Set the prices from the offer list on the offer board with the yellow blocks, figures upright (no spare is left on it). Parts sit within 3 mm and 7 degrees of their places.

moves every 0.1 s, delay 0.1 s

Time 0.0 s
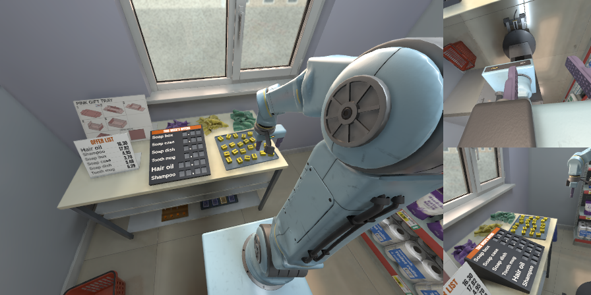C547 R535605349500600500598500521072e538516278

hold
R502506505500497500500
R504517513500493500500
R506524519500489500500
R507525520500484500500
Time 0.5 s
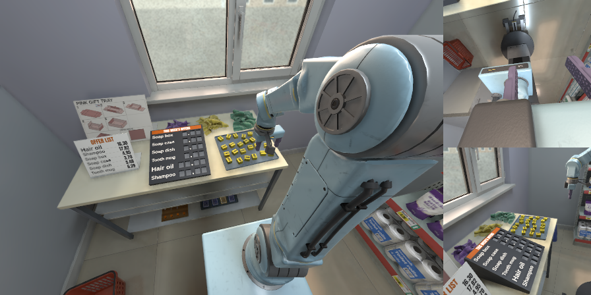C547 R536611354500600499595501530072e538517286

R507524519500481500500
R507524520500481500500
R507524519501481500500
R507525519501481500500
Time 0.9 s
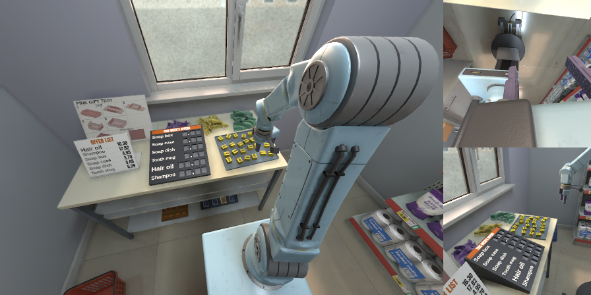C547 R539620362499600499585501553072e539519296

R507524519500481500500
R507524520500481500500
R507524520501481500500
R507524519501481500500
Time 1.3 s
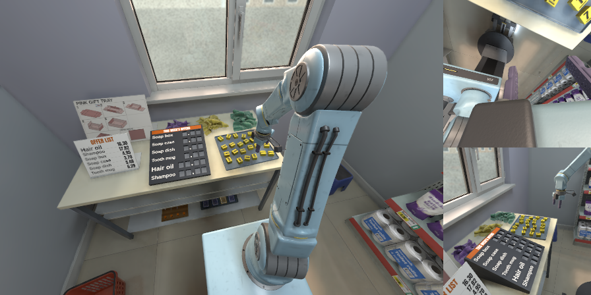C547 R542631370499600499566501575072e542523310

R507524519500481500500
R507525519500481499470
R507525519500481499500
R507524519500482500500
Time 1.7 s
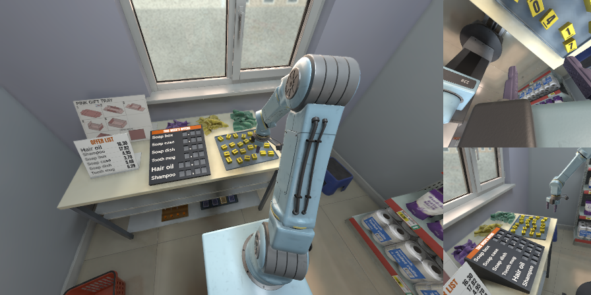C547 R545643380500600499538501592058e547532325

R507524519501481500500
R506525519501481500500
R506526519500481500500
R507526518500481500500
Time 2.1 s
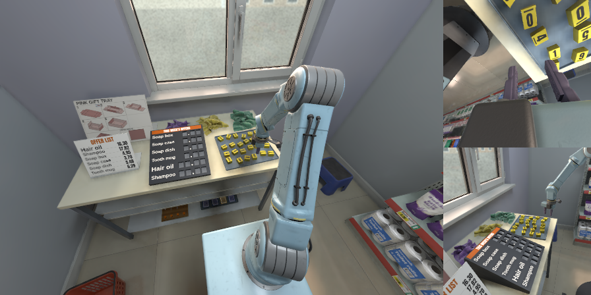C547 R547653387500600500514500599042e550538333

R506526516500481500500
R505526515500481500500
R504525511500486500500
R502520504
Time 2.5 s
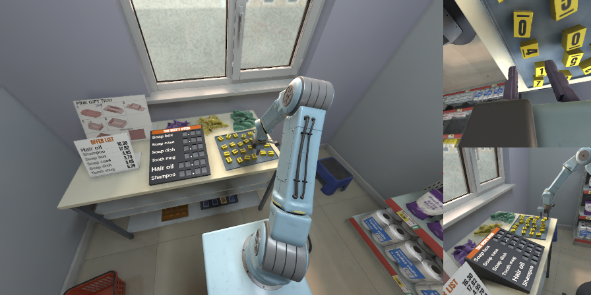C547 R550665394500600499484501599042e556550345

R499513500
R499507499
R500503500
hold
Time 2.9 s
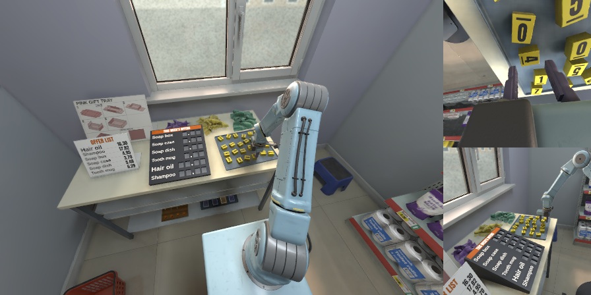C547 R550669394500600499484501599042e556552347

hold
R500501500
R500508501
R500515502501500501500
R501516502
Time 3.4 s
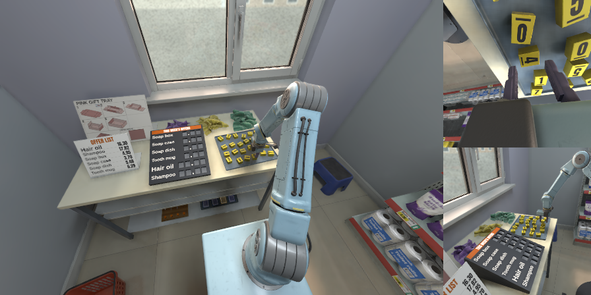C547 R550671395500600500484500599042e557555349

R501512500
R500508500
R500506500500500500460
R500503500500500500460
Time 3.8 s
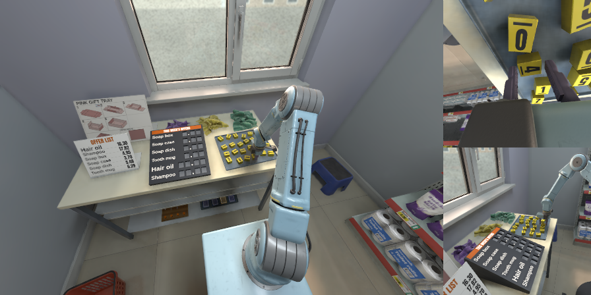C547 R550676395499600500484500599041e557557351

R500502500500500500461
hold
hold
R500487499
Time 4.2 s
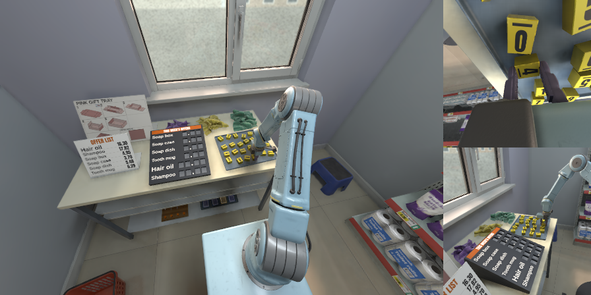C547 R550677395499600500484499599032e557558351

R497474500
R480470505501500500500
R461476511502499500500
R450482514503499501500
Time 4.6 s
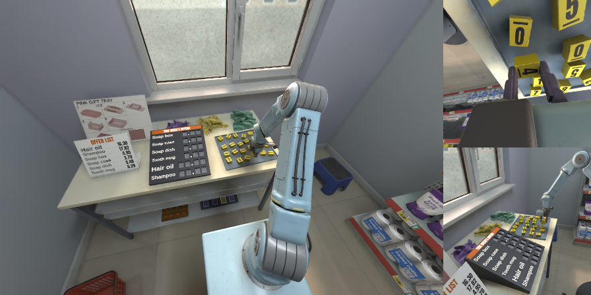C547 R544667396499600501484499599032e552551347

R449486514504500501500
R448488514503500501500
R446489514503499501500
R448490515504499501500
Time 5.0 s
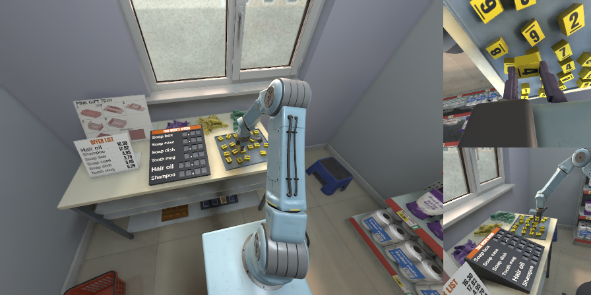C547 R522661402498600506483494598032e539550347

R448490515504499501500
R447490514504499501500
R448490514503500500500
R447490514503500500500
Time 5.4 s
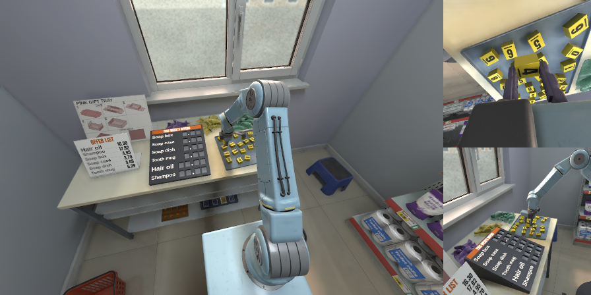C547 R499657408496599511482488598032e525552348

R447490514504499501500
R448489514504499501500
R448489514504499501500
R447490514503500501500
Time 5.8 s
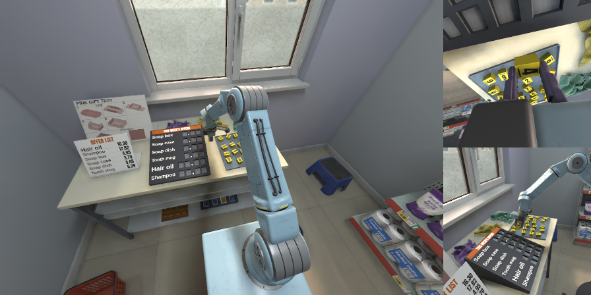C547 R477652414496599516481483597032e512557348

R447491514503500501500
R447491515504499500500
R447492515504499500500
R451497515504499501500
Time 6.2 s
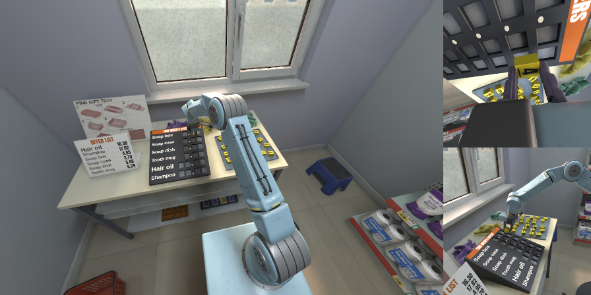C547 R454648420495598521480479596032e498567349

R457503514504499501500
R474509510
R491513506
R500510504
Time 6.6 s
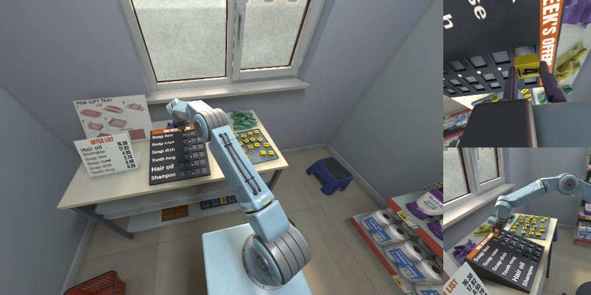C547 R439649425494597524480475595032e490577351

R500506502
hold
hold
hold
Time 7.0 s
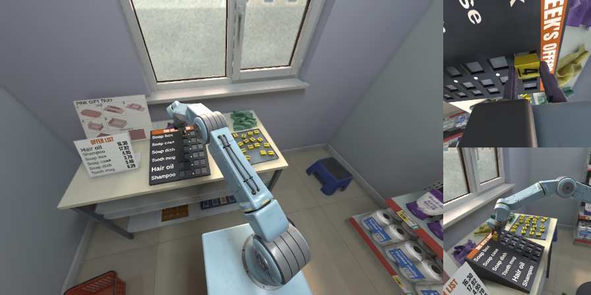C547 R439652426494597525480475595032e490579352

R501506501
R501512503501501500500
R500513504
R500510502500500500510
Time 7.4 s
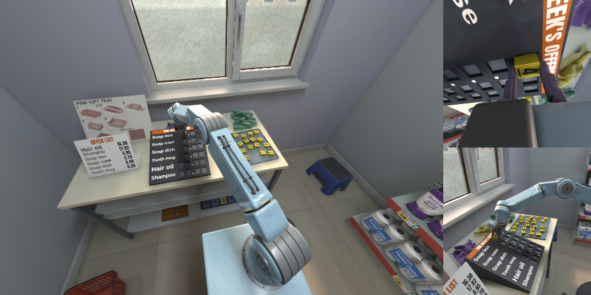C547 R439656427494597525481474595032e489582352

R500506501500500501506
hold
R500500500500500500500
hold
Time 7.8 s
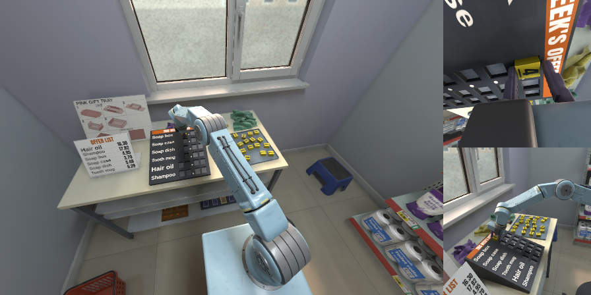C547 R439658427493597525481474595038e489583353

hold
R501489496499504501500
R505479492497508502500
R522482488496513502500
R541493487495517503500
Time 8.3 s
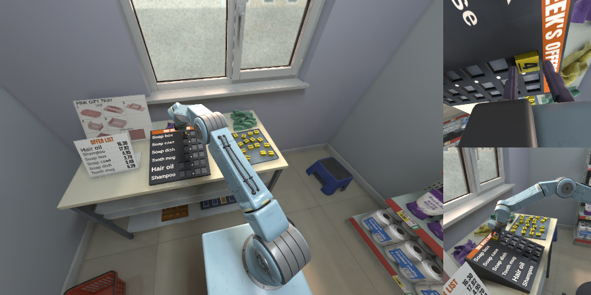C547 R441652425494597523489476596038e492575351

R551502487495518503500
R552507487495518503500
R551510487494518502500
R552510488494518502500
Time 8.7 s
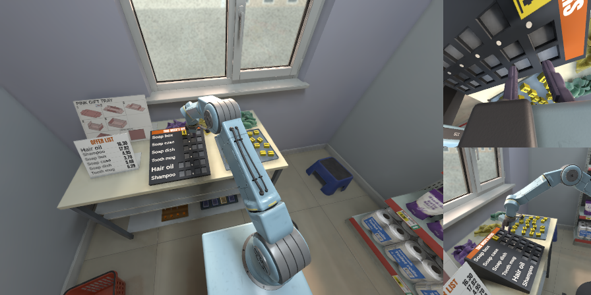C547 R462654419495598517516484597038e504563350

R552511488495518502500
R553511488495519501500
R552511487495519501500
R551512487495518501500
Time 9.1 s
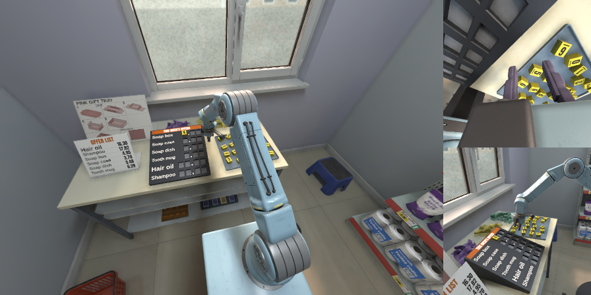C547 R485658414497599511543492590038e515558350

R552512488495518501500
R551513489495518500500
R547517489495518500500
R539520490496518500500
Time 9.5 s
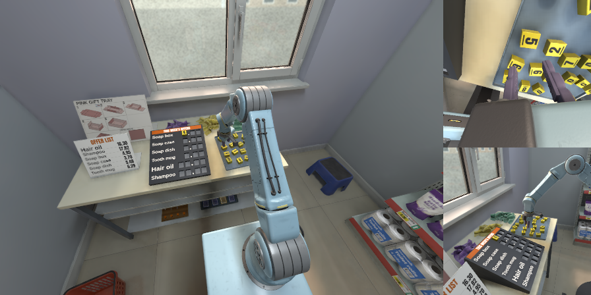C547 R507664409498600504566498575038e525556351

R524520494497515499500e502509507
R507516497497511499500e493510506
R499509499
R500503500
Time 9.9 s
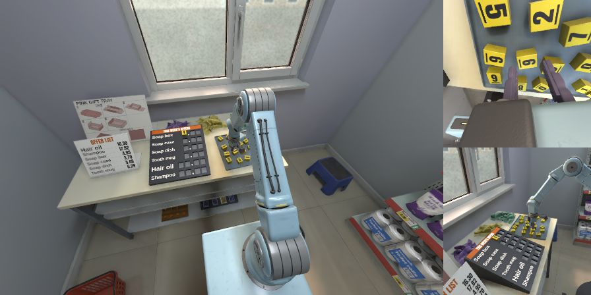C547 R515671407499600500579501561038e525559353

hold
hold
R500505501
R500511501
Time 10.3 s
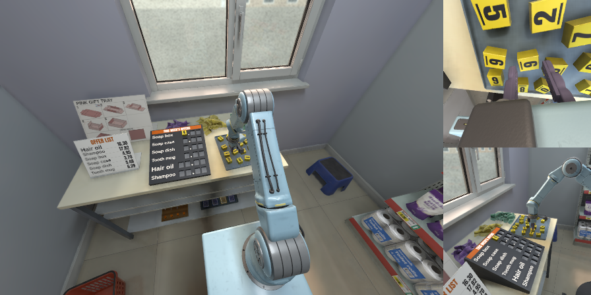C547 R515672407499600500580501560038e525560354

R499512500
R500509500
R500505500
R500503500500501500462
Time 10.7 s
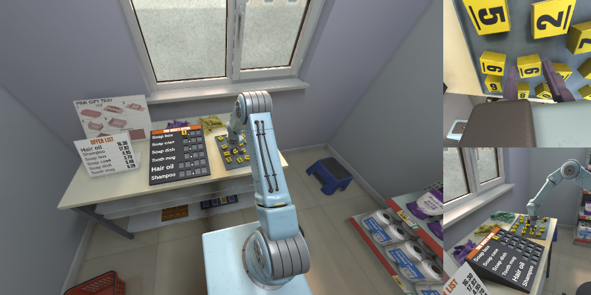C547 R515676407499600500580501561038e524563356

hold
R500501500
hold
R500501500
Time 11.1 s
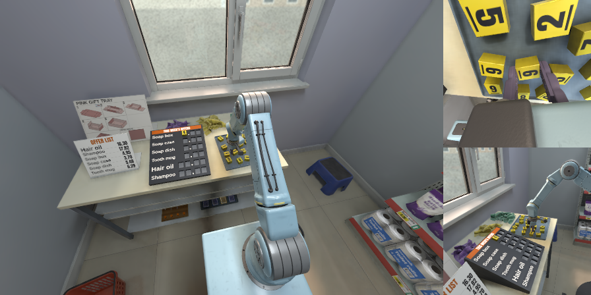C547 R515677407499600500580501560032e524563356

hold
hold
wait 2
R500487500501496500500
R497475499502491500500
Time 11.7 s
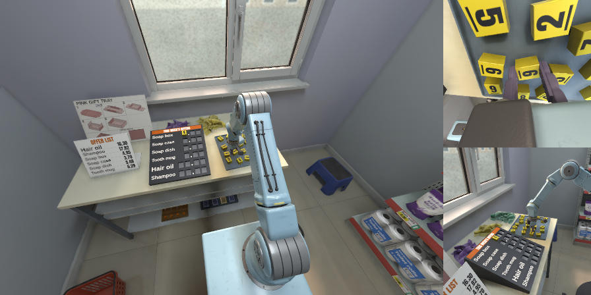C547 R515675407499600500579501562032e525562355

R483472495503486500500
R467479491504483500500
R456484488504482500500
R455488486504482500500
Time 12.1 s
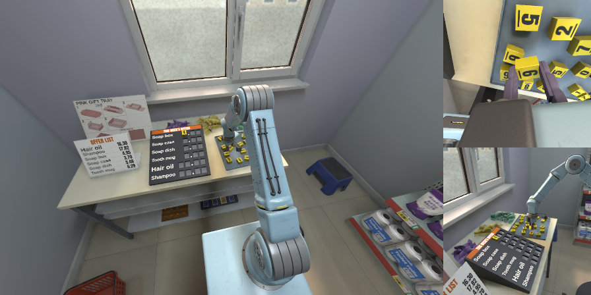C547 R503665403498600505562497578032e520554348

R454491486504481500500
R453493486505481499500
R453493486505481499500
R453493486505482499500
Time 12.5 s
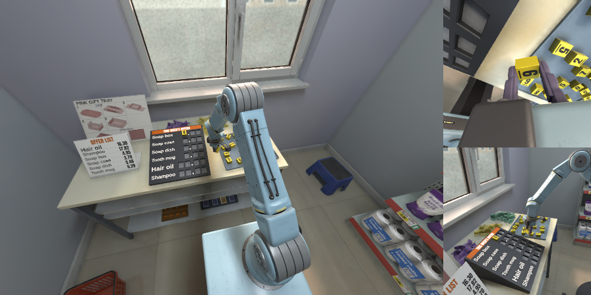C547 R483662397497599512538490592032e511551343

R454493487505482499500
R454493487505482498500
R453494487505482498500
R453495487505482497500
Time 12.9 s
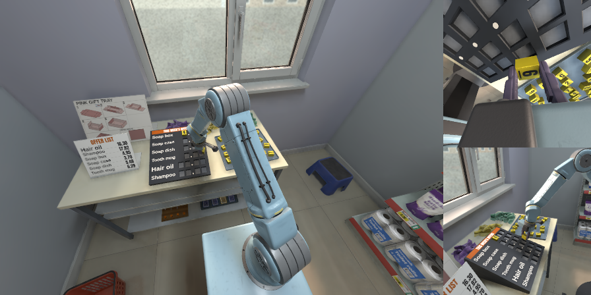C547 R463659391495598518511482598032e500550337

R454500488505481497500
R458505490505482497500
R474510496504486498500
R490512502503490498500
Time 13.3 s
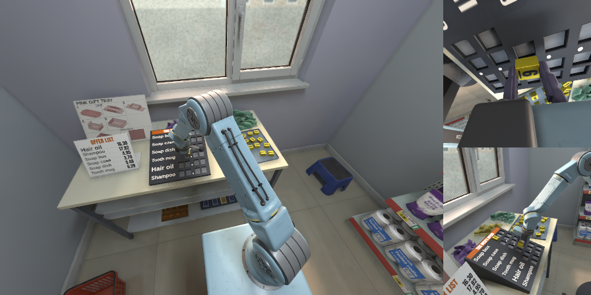C547 R447660387494597523487476596032e491553333

R500509503501494499500
hold
hold
hold
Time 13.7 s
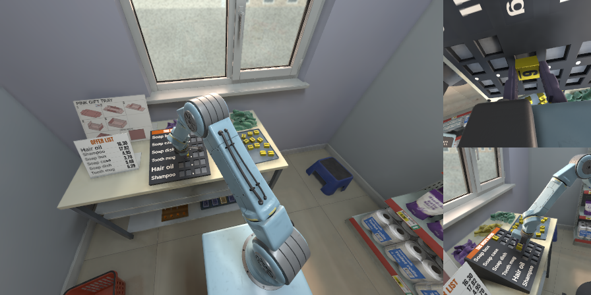C547 R446663388494597524480475595032e489555335

R500506501
R500511502
R499513503499500500500
R499510502499500500510
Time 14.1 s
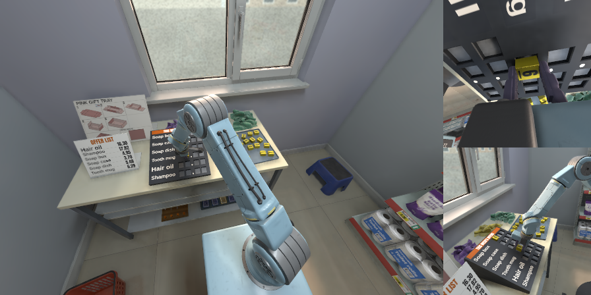C547 R446666388494597524480475595032e489557335

R500506501500500500506
hold
hold
hold
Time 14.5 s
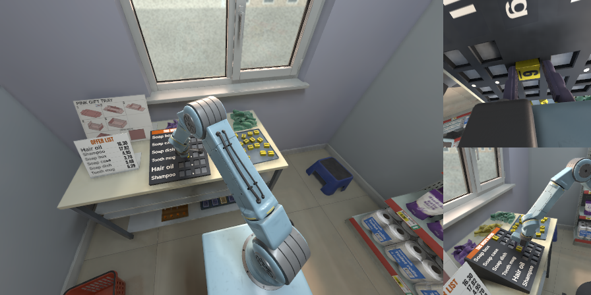C547 R446668389494597524480475595038e488559337

hold
R501489497
R505479494
R522480494498498499500
R540489496495496498500
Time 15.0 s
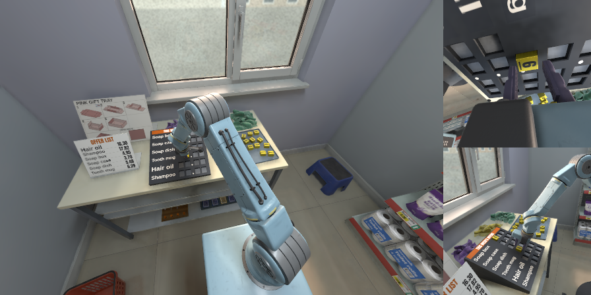C547 R448662387494597524479476595038e490555335

R551496500494495498500
R552500500494495498500
R552504500495495498500
R552505500495495498500
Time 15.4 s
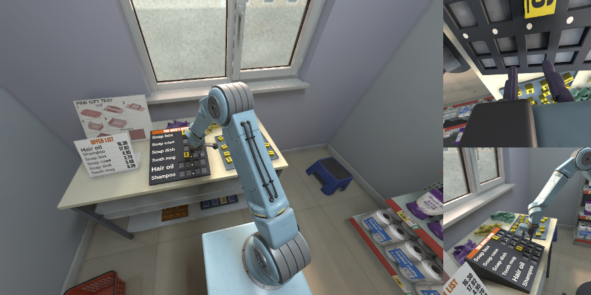C547 R472661387496599515471485594038e508548339

R552505500494495498500
R552505501494495498500
R551506501495495498500
R551508501495495498500
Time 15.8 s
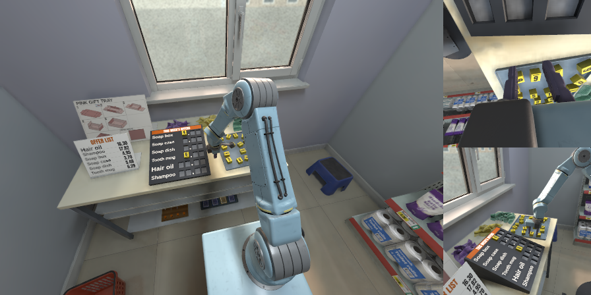C547 R492663387497600507464492593038e521548343

R548512500494495498500
R542516500495495499500
R525517500497497499500
R509515500
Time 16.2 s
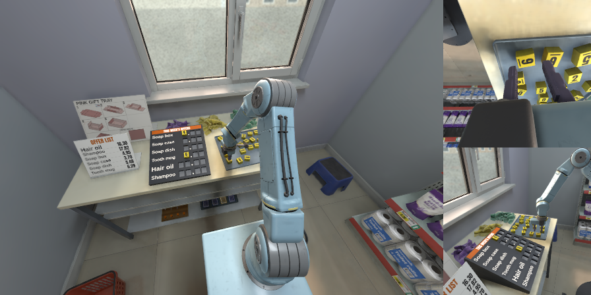C547 R511668387499600500457499590038e535550347

R500509500
hold
hold
hold
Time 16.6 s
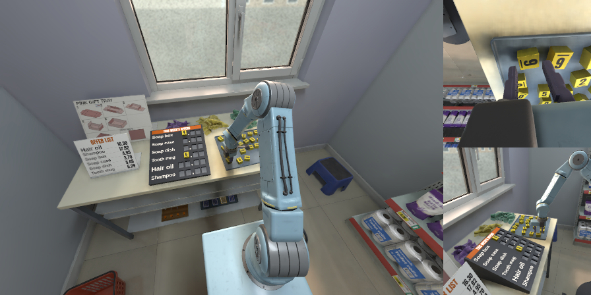C547 R511671387500600500457500590038e535553349

R500506501500500501500
R500511501
R499512500
R499509499
